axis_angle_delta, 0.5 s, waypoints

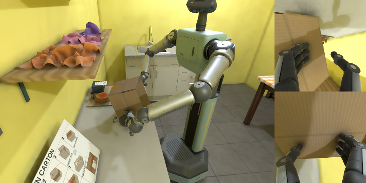R 523 -95 178, 64 77 -1, 24 -19 95, 100, tips 0 -60 145, 23 59 146, 0 58 147, -23 54 148. L 671 108 157, 5 -91 -42, 100 5 0, 59, tips 0 39 145, 23 -38 147, 0 -38 147, -23 -38 147. Base. Camera 870 862 786, -33 -80 -50, -92 38 -1

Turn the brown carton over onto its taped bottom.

right position: -0.1 0.6 -0.6; rotation: 0.28 0.83 -0.48 32.6; gripper: 10.1; thumb: 0.0 -0.2 -0.1; index: 0.0 -0.2 0.1; middle: 0.0 -0.1 0.0; ring: 0.0 0.3 -0.1
left position: -0.5 -0.6 -0.8; rotation: -0.18 0.14 -0.97 0.2; gripper: 6.0; thumb: 0.0 0.0 0.0; index: 0.0 0.0 0.0; middle: 0.0 0.0 0.0; ring: 0.0 -2.2 0.0
base: 0.0 0.0 0.0
